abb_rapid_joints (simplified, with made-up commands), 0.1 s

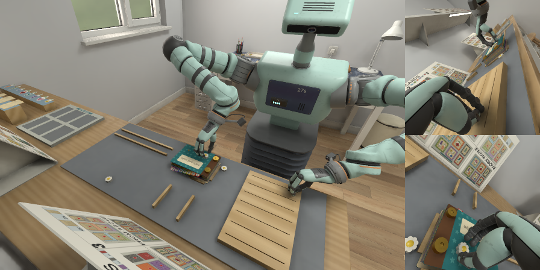R joints 118 74 -105 135 -149 94 -93, 480 -204 884, 0 0 -100, 92 -38 0, 19, tips 13 23 105, 20 55 106, 6 55 105. L joints -65 143 60 121 140 14 -50, 480 97 858, 24 -34 -91, -51 76 -41, 0, tips 12 -37 99, 20 -40 103, 3 -36 103. Torso joints 150. Base. Camera 957 35 1345, -72 -38 -58, -48 88 2
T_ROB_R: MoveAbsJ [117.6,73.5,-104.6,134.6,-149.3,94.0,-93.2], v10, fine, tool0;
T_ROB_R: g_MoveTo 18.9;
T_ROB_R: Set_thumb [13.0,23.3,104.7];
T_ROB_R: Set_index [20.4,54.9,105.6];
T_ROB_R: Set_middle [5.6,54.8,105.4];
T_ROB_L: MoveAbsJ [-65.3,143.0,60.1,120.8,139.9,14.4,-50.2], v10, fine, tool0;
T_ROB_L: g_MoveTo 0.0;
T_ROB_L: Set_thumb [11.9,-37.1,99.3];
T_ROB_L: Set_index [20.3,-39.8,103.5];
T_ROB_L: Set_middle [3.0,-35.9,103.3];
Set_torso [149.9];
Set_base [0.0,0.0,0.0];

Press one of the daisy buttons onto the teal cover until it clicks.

T_ROB_R: MoveAbsJ [117.7,73.5,-104.5,134.4,-149.0,93.9,-93.5], v10, fine, tool0;
T_ROB_R: g_MoveTo 10.4;
T_ROB_R: Set_thumb [12.9,28.3,104.7];
T_ROB_R: Set_index [20.3,48.9,105.6];
T_ROB_R: Set_middle [5.6,49.9,105.4];
T_ROB_L: MoveAbsJ [-66.3,143.4,60.7,120.3,139.4,14.2,-49.9], v40, fine, tool0;
T_ROB_L: Set_thumb [7.8,-33.8,100.2];
T_ROB_L: Set_index [19.8,-38.4,102.5];
T_ROB_L: Set_middle [1.0,-41.7,106.6];
